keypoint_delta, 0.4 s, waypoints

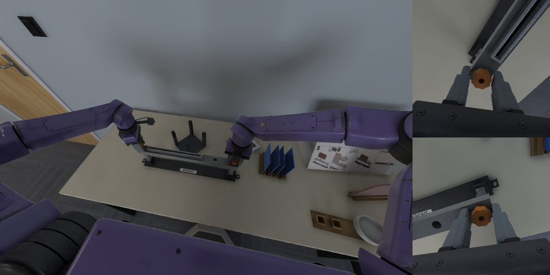R 124 547 293, 0 100 0, 95 0 -32, 36. L -309 547 372, 0 100 0, 22 0 -98, 36. Base. Camera 708, 0 79 61, 100 0 0

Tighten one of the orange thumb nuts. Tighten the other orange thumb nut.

R500500500513501444489501557 L500500500542500539458500461 B500500500
